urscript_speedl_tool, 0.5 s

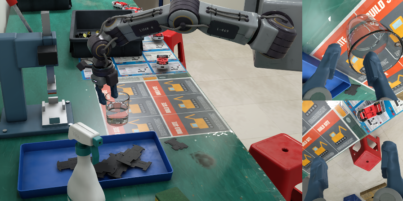R 27 351 1614, 0 100 0, 17 0 99, 72. L -118 608 1185, 11 99 11, 70 -16 69, 31. Base. Camera 713, 1 46 89, 100 -3 0

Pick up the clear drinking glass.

speedl(in_tool([0.000, 0.000, 0.000, 0.00, 0.00, 0.00]), a=5) # right
rq_move(0) # right
speedl(in_tool([0.001, -0.006, 0.029, 0.00, 0.00, 0.00]), a=5) # left
rq_move(192) # left
set_base([0.000, 0.000, 0.000])
